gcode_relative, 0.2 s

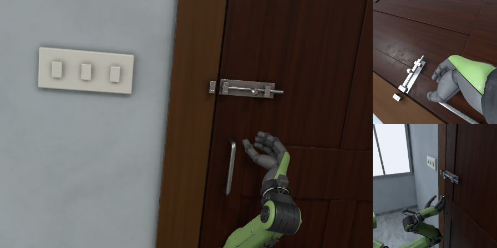R 289 -437 1085, 90 -12 43, -22 -95 21, 35, tips 15 22 124, 21 72 125, 4 72 125, -13 72 121. Camera -209 568 1369, 56 -80 -23, -80 -59 10

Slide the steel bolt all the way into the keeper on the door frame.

G91 G1 X-5.1 Y-1.1 Z44.9 A-0.6 B1.3 C4.1 S34.7
